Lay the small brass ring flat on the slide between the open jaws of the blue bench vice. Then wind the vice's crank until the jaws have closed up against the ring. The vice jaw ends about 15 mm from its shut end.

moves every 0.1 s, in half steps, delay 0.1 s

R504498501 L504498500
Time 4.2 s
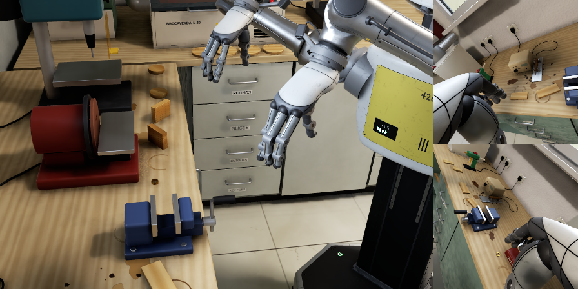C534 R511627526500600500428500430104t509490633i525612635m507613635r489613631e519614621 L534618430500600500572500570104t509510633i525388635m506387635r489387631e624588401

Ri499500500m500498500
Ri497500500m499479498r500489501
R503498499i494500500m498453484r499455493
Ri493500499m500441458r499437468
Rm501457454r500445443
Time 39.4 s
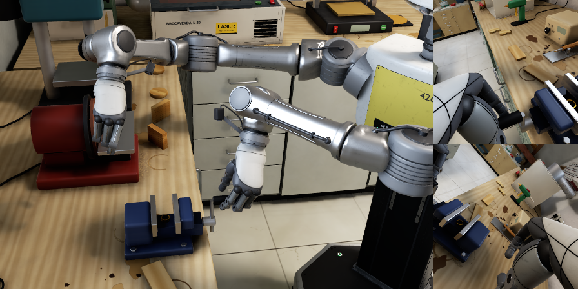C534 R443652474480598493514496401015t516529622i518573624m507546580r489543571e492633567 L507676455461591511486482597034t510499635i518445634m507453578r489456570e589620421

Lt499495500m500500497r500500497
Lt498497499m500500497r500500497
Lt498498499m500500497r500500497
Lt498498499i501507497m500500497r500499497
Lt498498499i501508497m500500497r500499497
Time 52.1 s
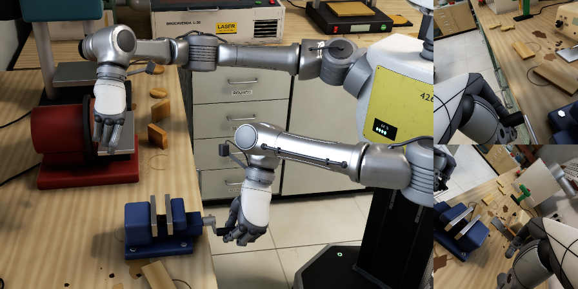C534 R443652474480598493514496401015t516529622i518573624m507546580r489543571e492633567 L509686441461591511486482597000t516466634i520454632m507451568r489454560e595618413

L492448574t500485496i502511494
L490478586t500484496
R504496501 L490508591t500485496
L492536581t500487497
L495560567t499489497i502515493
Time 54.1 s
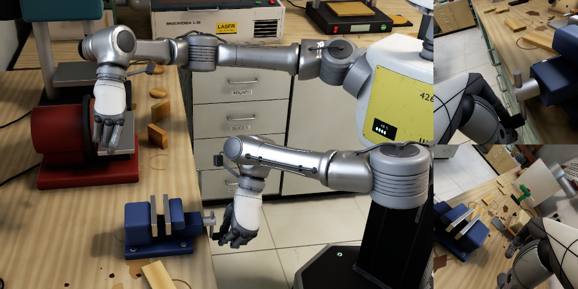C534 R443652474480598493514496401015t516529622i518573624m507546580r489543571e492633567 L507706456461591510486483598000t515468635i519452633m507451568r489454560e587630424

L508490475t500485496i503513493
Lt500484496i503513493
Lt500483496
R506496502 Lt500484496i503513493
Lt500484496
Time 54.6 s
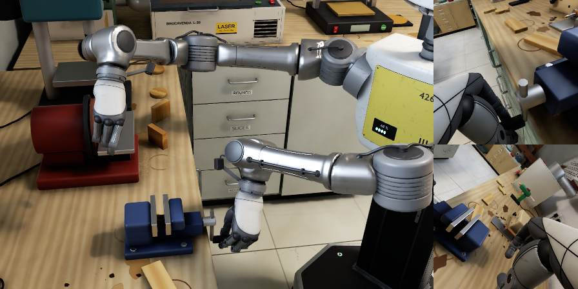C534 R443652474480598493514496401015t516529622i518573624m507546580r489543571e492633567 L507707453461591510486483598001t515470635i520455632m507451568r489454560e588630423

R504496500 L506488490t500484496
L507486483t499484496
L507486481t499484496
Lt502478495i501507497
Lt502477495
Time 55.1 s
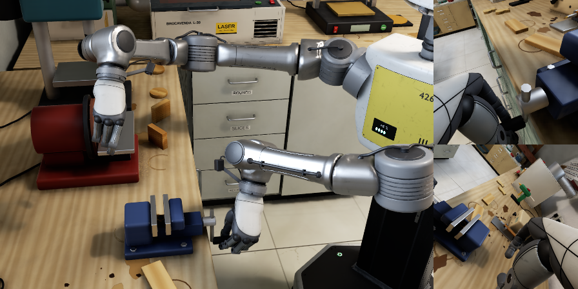C534 R443652474480598493514496401015t516529622i518573624m507546580r489543571e492633567 L507707452461591510486483598003t515473635i520456631m507451568r489454560e588630422

Lt503477495
Lt503478494
L506486485t503477494
L506484479t503477494
L507482477t503477494
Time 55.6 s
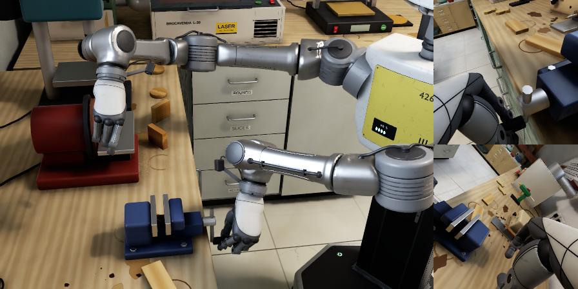C534 R443652474480598493514496401015t516529622i518573624m507546580r489543571e492633567 L508706451461592510486483598004t514473636i523455632m507451568r489454560e588630421

Lt503476494
Lt503476494
Lt503475494
L507484483t503476494
L506486490t501488498i498504498
L506488496t500499500i500499500
L504488500t500501500
L504492506
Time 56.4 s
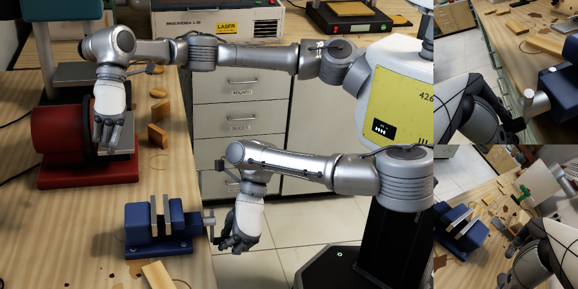C534 R443652474480598493514496401015t516529622i518573624m507546580r489543571e492633566 L508706451461591510486484598008t514477636i522453633m507451568r489454560e589629421

L503496508t500499500i500501500
R502498501 Li500499501m500500501r500501501
R503496503 L502496505t500499499i498491502m500501506r500502505
R504496501 L505494504t500501498i495481500m500502508r500503507
L507486503t499504499i492474499m500502508r500502508
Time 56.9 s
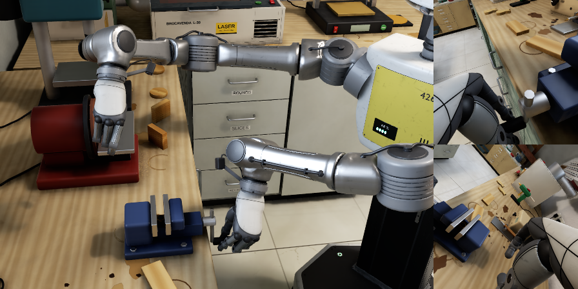C534 R443652474480598493514496401015t516529622i518573624m507546580r489543571e492633567 L508705451461591511486483597010t514477636i523449635m507452569r489455561e588629421

L512476496t499507499i495475498m500500506r500501506
L519452490t499509500i497485500m500499504r500500504
L524426488t498510499i499491501m500500502
L516410487499502497500t499510500i500493501m500500502r500500501
L500404485501504492500t499509499i500492500
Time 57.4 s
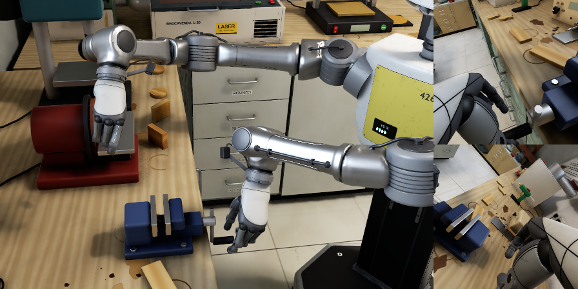C534 R443652474480598493514496401015t516529622i518573624m507546580r489543571e492633567 L512693450461591511486483597035t512487634i516418635m507453579r489457571e592619417

L483404483501508486500t499505500
L470408478502514479500t500501500
R502498501 L464410477501516475500t500499500
L461410480501516475500t501498500
L462414483501518475500t501497500
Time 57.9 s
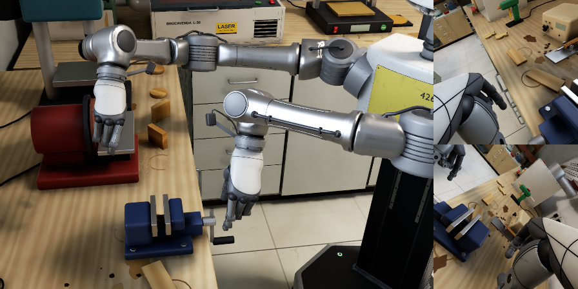C534 R443652474480598493514496401015t516529622i518573624m507546580r489543571e492633567 L506671445476596515492483598044t511493634i516411635m507453580r489457571e591609421

L466424482501518475500
L475444486499514480500t501497500
L486464492499510487500t501497500
L495480496500506494500
Lt500498500
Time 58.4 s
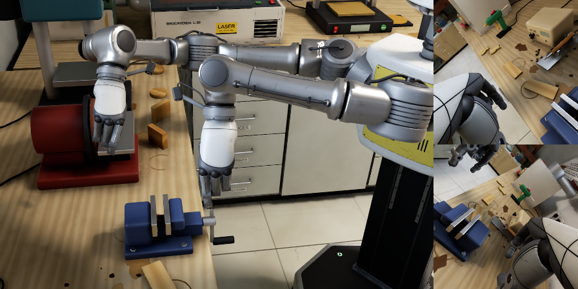C534 R443652474480598493514496401015t516529622i518573624m507546580r489543571e492633567 L498653442500598518503482598040t512489634i516411635m507453580r489457571e584603438

hold
hold
hold
hold
hold
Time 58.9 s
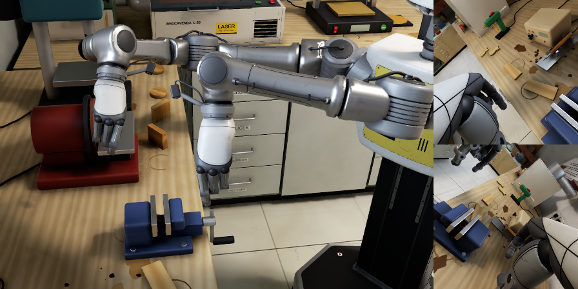C534 R443652474480598493514496401015t516529622i518573624m507546580r489543571e492633567 L498653441500598518503482598039t512487634i516411635m507453580r489457571e584603438

L504498500500500500500
hold
hold
hold
hold
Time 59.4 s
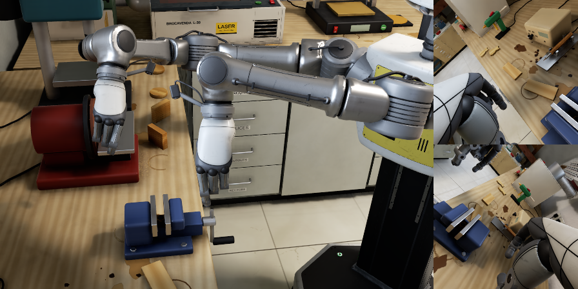C534 R443652474480598493514496401015t516529622i518573624m507546580r489543571e492633567 L498653441500598518503482598039t512487634i516411635m507453580r489457571e584603438

done
